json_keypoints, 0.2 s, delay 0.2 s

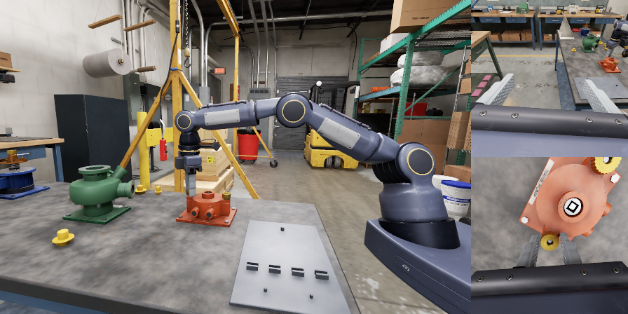R 612 -472 912, -1 0 -100, -13 99 0, 34. L 274 298 1201, 84 -48 -24, -51 -86 -7, 110. Base. Camera 682 234 1145, -30 -94 -17, -95 30 2
{"right": {"points": [612.6, -472.1, 1032.2, 615.1, -498.4, 912.1, 607.9, -445.2, 912.3]}, "left": {"points": [172.9, 355.9, 1230.0, 240.7, 242.4, 1196.1, 307.2, 353.7, 1205.7]}, "base": [0.0, 0.0, 0.000]}

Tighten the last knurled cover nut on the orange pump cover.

{"right": {"points": [612.4, -472.1, 1032.0, 634.3, -485.9, 911.8, 588.6, -457.8, 912.2]}, "left": {"points": [173.1, 355.9, 1229.7, 241.0, 242.5, 1196.0, 307.4, 353.8, 1205.6]}}
